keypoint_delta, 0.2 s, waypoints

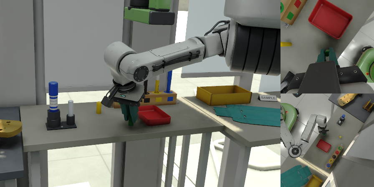R -4 379 969, 17 91 38, 91 0 -41, 16. Camera 420, 2 30 95, 100 -7 0

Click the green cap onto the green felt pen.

R496468525510499495481499509
